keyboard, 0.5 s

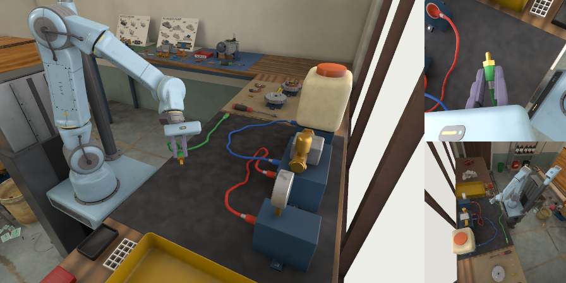R -106 413 559, 15 74 -66, -98 1 -21, 16. Base. Camera 1405, -1 55 83, 100 1 0

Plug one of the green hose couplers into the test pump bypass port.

> d69 r9 w34 i3 q20 j1 x16
